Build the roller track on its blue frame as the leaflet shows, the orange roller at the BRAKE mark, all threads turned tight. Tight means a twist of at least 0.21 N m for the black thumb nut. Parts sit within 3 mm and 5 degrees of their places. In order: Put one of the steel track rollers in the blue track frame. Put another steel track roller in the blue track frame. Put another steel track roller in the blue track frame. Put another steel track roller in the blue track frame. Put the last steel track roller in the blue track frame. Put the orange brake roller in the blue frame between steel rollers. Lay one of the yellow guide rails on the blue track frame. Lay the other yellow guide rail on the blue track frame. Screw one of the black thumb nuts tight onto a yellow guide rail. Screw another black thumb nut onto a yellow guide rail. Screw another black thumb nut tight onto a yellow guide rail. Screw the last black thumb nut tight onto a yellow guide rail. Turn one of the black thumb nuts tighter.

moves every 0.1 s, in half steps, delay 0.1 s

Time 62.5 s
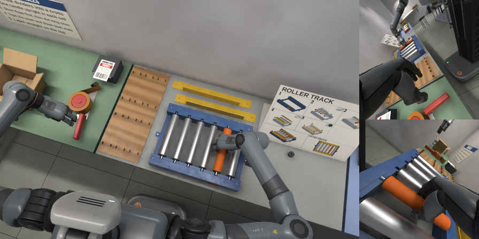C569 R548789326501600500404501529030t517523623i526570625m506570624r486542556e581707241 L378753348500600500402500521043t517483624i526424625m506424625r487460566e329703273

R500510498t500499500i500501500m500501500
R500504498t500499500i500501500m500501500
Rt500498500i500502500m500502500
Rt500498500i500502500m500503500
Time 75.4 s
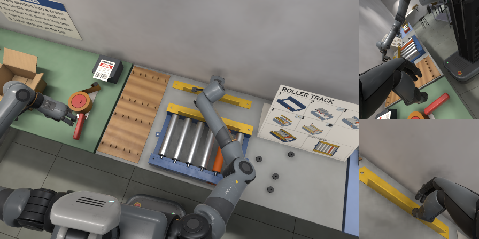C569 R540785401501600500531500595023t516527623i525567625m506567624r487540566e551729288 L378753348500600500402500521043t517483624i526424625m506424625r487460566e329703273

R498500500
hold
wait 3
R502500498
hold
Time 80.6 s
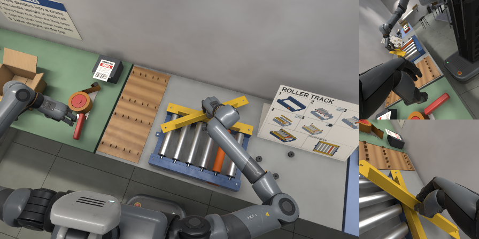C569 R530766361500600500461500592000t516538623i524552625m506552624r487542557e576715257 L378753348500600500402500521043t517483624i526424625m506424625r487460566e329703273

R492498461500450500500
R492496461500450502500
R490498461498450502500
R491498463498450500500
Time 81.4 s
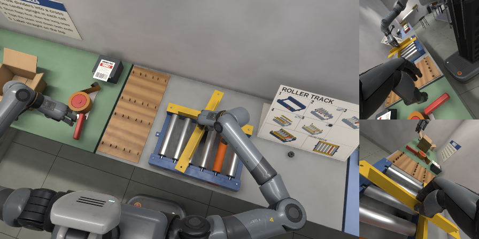C569 R526766344500600500409500541000t516538623i524552625m506552624r487542557e579709254 L378753348500600500402500521043t517483624i526424625m506424625r487460566e329703273

R490498461500450500500
R490498461500450500500
R491498463498450500500
R491498463498450500500
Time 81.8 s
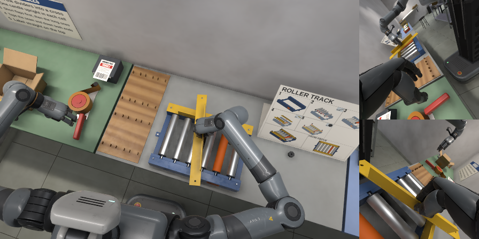C569 R524766336500600501400500504000t516538623i524552625m506552624r487542557e578710255 L378753348500600500402500521043t517483624i526424625m506424625r487460566e329703273

R490498461498450500500
R490498459500450500500e497496515
R490498461500450500500
R490498461500450498500
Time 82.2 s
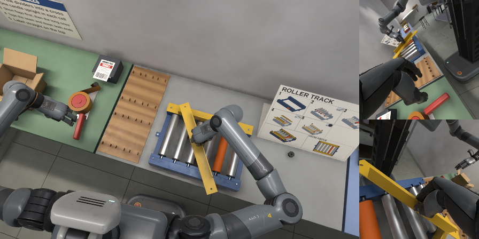C569 R522766327500600500405500467000t516538623i524552625m506552624r487542557e577711258 L378753348500600500402500521043t517483624i526424625m506424625r487460566e329703273

R488498461500448500500
R488498461498450500500
R490500461498450500500
R490498461500450500500
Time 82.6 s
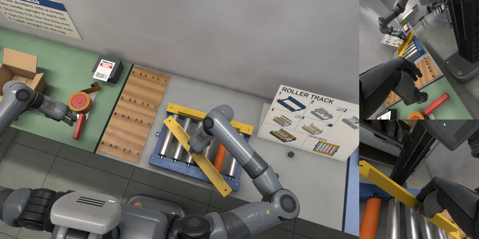C569 R520766319500600500424500435000t516538623i524552625m506552624r487542557e576712261 L378753348500600500402500521043t517483624i526424625m506424625r487460566e329703273

R490498461500450500500
R490500461500452498500
R491504463498452498500e496498513
R492510467498458500500e499486515
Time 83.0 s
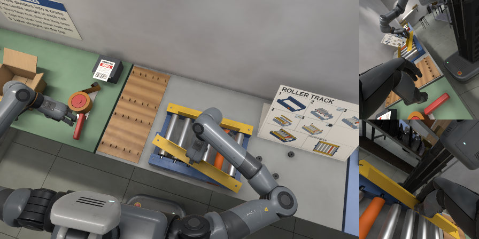C569 R518766311501600500453501412000t516538623i524552625m506552624r487542557e575713263 L378753348500600500402500521043t517483624i526424625m506424625r487460566e329703273

R493520475500466500500e498490513
R494528481500478500500t506530485i498480491r500501499e497502507
R498530488500488500500
R499526494500494500500
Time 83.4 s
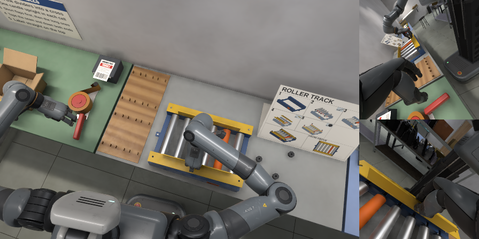C569 R516771306501600500474500403000t516538623i524552625m506552624r486543556e575712265 L378753348500600500402500521043t517483624i526424625m506424625r487460566e329703273

R500516498
R500508500
R500502500
R500500500
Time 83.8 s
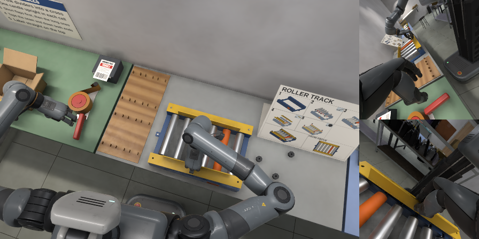C569 R516775306501600500476501403000t517538623i524552625m506552624r486543556e574714265 L378753348500600500402500521043t517483624i526424625m506424625r487460566e329703273

hold
hold
hold
R498500498498502498500
R496502499497504496500
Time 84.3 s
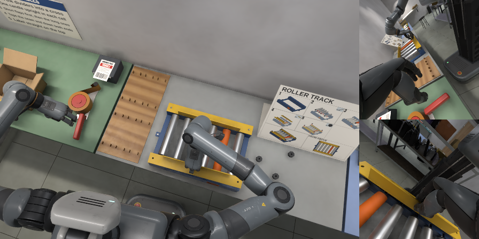C569 R516775306501600500475501403000t517538623i524552625m506552624r486543556e574714265 L378753348500600500402500521043t517483624i526424625m506424625r487460566e329703273

R496502499499506494500
R496500499
R498500498500502498500
hold
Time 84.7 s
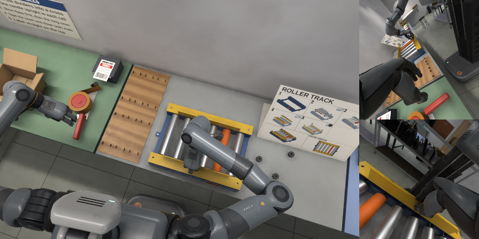C569 R516776306504600499472500404000t517538623i524552625m506552624r486543556e574715266 L378753348500600500402500521043t517483624i526424625m506424625r487460566e329703273

hold
hold
R500502498
R500504498
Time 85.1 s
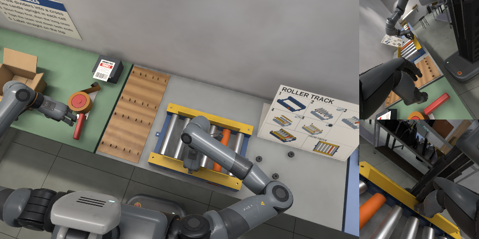C569 R516776306504600499472500404000t517538623i524552625m506552624r486543556e573715266 L378753348500600500402500521043t517483624i526424625m506424625r487460566e329703273

R500506498
R500506500
R500508500
R500510500
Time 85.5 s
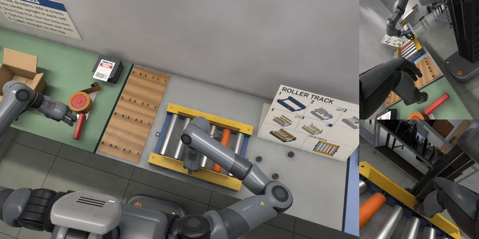C569 R516778305504600499472500404000t517538623i524552625m506552624r486543556e573715266 L378753348500600500402500521043t517483624i526424625m506424625r487460566e329703273

R502512502
R503512504
R501510504
R500508502
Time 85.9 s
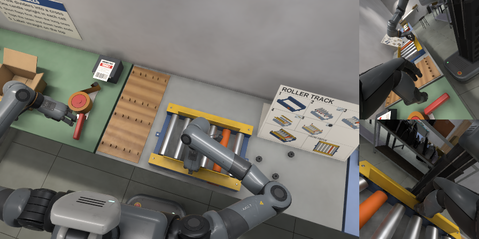C569 R516780306504600499472500404000t517538623i524552625m506552624r486543556e573717266 L378753348500600500402500521043t517483624i526424625m506424625r487460566e329703273

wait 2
R500502500t504524490i499485493m500490494
Rt501508497i500495498m500496498
Rt500499500i500501500m500501500
Rt500499500i500502500
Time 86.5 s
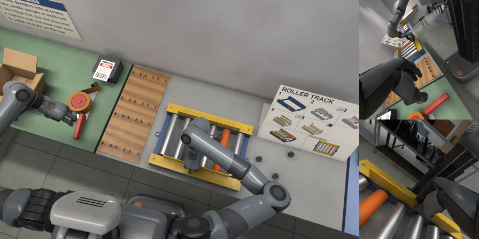C569 R516781306504600499472500404000t517537623i524552625m506552624r486543556e573717266 L378753348500600500402500521043t517483624i526424625m506424625r487460566e329703273

Rt500499500i500502500m500502500
R500502500t500499500i500502500m500503500
Rt500495500i501509501m500507500r500499502
Rt500491500i501513501m500511501r500499505
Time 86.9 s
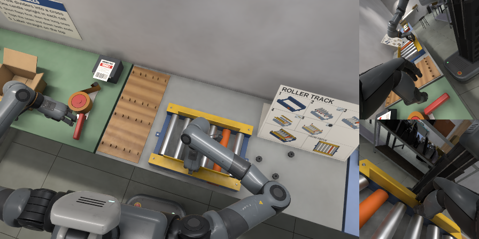C569 R516781306504600499472500404003t516534623i524554625m506554624r486543556e573717266 L378753348500600500402500521043t517483624i526424625m506424625r487460566e329703273

Rt500493500i501510500r500499506
Rt500498500i500504499r500499505
Rr500499505
Rr500499504
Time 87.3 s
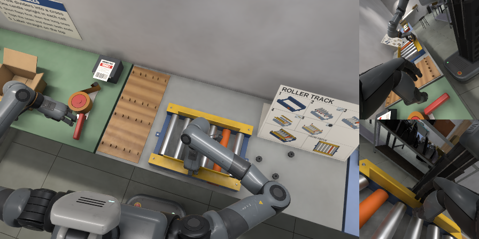C569 R516781306504600499472500404021t516527623i525565625m506565625r487541562e573717266 L378753348500600500402500521043t517483624i526424625m506424625r487460566e329703273

R500498500t500499500i500502500m500502500r500499503
R502486500t500493500i501508500m500508500
R504470501500504500500t500491500i501509500m500509500r500500501
R517448503500516500500
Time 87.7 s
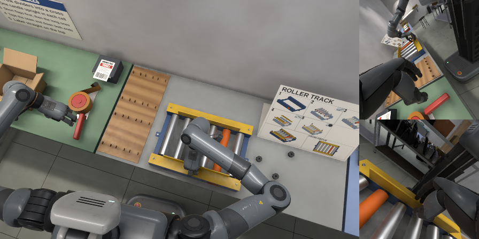C569 R516780306504600499472500404024t516527624i525568625m506568625r487540566e573717266 L378753348500600500402500521043t517483624i526424625m506424625r487460566e329703273

R534434506500530500500
R551442509502544500500
R565462508502556500500
R571482509502564502500
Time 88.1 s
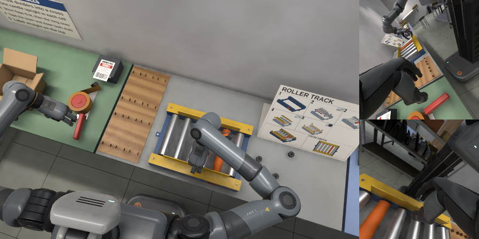C569 R522768307504600499453501412038t516520623i526574625m506574625r487540566e577708260 L378753348500600500402500521043t517483624i526424625m506424625r487460566e329703273

R571494511502564502500
R572500513502564500500
R572500513502564500500e509452449
R569500511502562500500e503452453
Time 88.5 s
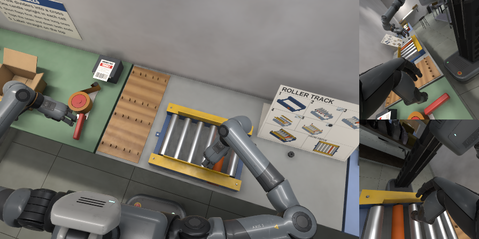C569 R538766310503600499418502443038t516519623i526574625m506574625r487540566e581698246 L378753348500600500402500521043t517483624i526424625m506424625r487460566e329703273

R571502511502562500500e499452455
R571502511502564500500
R571500511502564500500
R571500511502564500500
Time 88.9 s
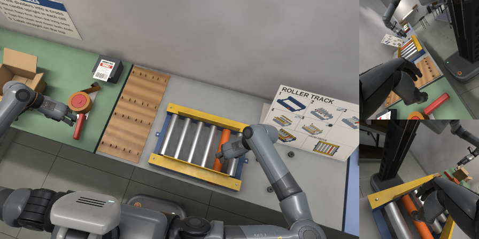C569 R553766312503600499401503487038t516519623i526574625m506574625r487540566e581688237 L378753348500600500402500521043t517483624i526424625m506424625r487460566e329703273

R573500508502564500500
R571500509502562500500
R571500509502562500500
R571500511502564502500
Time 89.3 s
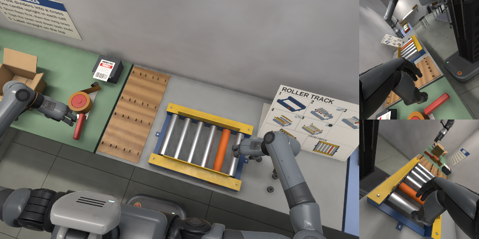C569 R568766314502600499406502534038t516519623i526574625m506574625r487540566e580680231 L378753348500600500402500521043t517483624i526424625m506424625r487460566e329703273

R571504509502564502500
R571514509502564500500
R567526509500560500500
R556540507500550500500
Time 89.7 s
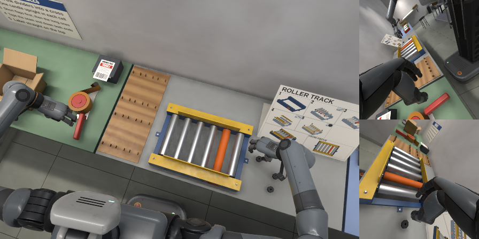C569 R583767316501600500433501574038t516519623i526574625m506574625r487540566e578675228 L378753348500600500402500521043t517483624i526424625m506424625r487460566e329703273

R540552507502536500500
R521560504502520498500
R506562501500508498500
R498558498
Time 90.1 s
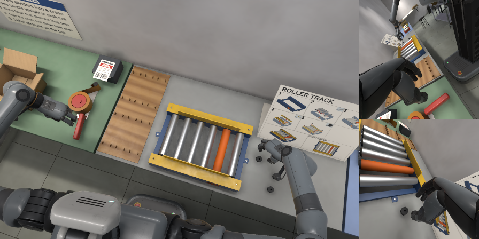C569 R593777318501600500456500590038t516519623i526574625m506574625r487540566e579680229 L378753348500600500402500521043t517483624i526424625m506424625r487460566e329703273

R496552501
R500540500
R500526498
R500512498
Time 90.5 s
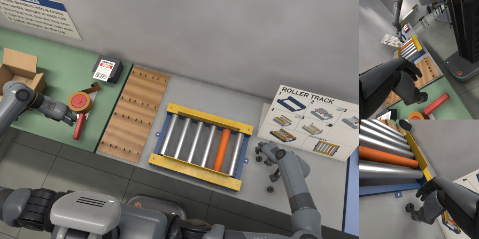C569 R593788318501600500457501590038t516519623i526574625m506574625r487540566e581688231 L378753348500600500402500521043t517483624i526424625m506424625r487460566e329703273

hold
hold
hold
hold
R498510500
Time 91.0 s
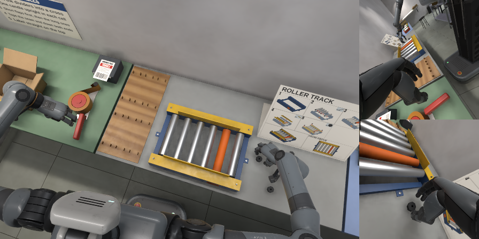C569 R593790318501600500457501590038t516519623i526574625m506574625r487540566e581689231 L378753348500600500402500521043t517483624i526424625m506424625r487460566e329703273

R496522503500498502500t500504500i500496500m500496500
R496534503t500506500i499491500m500491500
R496540503500498502500i499494500m500494500
R498534500500498500500t500504500i499494499m500494499e502522512
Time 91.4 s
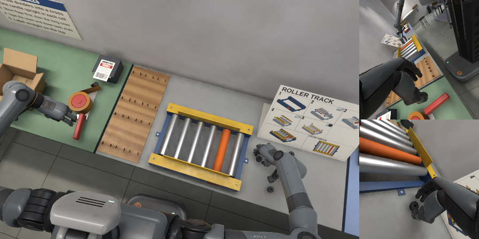C569 R592795318500600500456500590028t516523623i525569625m506569625r487540566e581693232 L378753348500600500402500521043t517483624i526424625m506424625r487460566e329703273

R500520500t500504500i500496499m500496499
R500508500t500504500i500497500
Rt501505499i500498500
Rt502517495i499493498m500493497r500500498
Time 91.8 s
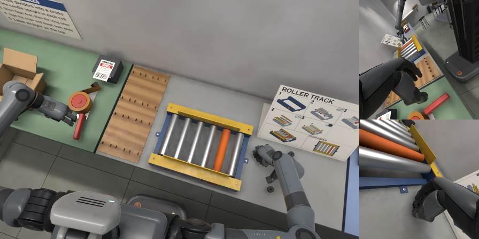C569 R592799318500600500455500590022t516526624i525565625m506565624r487540566e581696233 L378753348500600500402500521043t517483624i526424625m506424625r487460566e329703273

Rt503528490i499487496m500487495r500500497
R500500500t503526491
R500492500i499486495m500487495r500500497
R499478504t503523492i499487496r500500497
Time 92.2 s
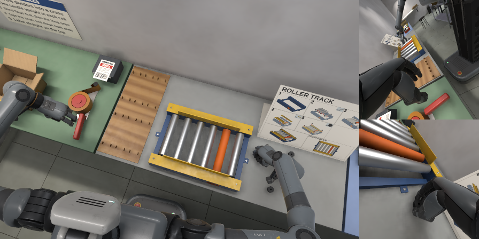C569 R592799318500600500455500590018t516529623i525564624m506564624r487540564e581696233 L378753348500600500402500521043t517483624i526424625m506424625r487460566e329703273

R495454515500494500500t503522493i499488496m500488496
R489436529500486500500t502520494i499489497m500490496r500500497
R486430552500476500500t502518494i499490497
R478436574500466500500t502516496i499491498m500492497r500501497
